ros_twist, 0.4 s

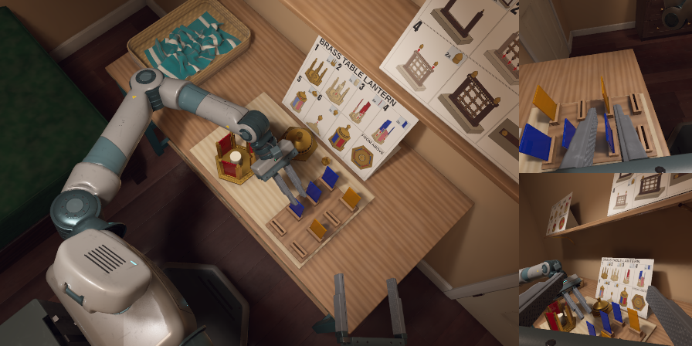R 470 -320 1198, 66 74 -7, 68 -64 -36, 128. L 557 -34 985, 1 -74 -67, -100 -2 0, 26. Base. Camera 212 -248 2166, 25 27 -93, 75 -67 0

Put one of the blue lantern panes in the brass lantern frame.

right_twist: {linear: {x: 0.000, y: 0.000, z: 0.000}, angular: {x: 0.00, y: 0.00, z: 0.00}}
right_gripper: {position: 0.128}
left_twist: {linear: {x: 0.000, y: -0.010, z: -0.030}, angular: {x: 0.00, y: 0.00, z: -0.01}}
left_gripper: {position: 0.026}
cmd_vel: {linear: {x: 0.000, y: 0.000}, angular: {z: 0.000}}
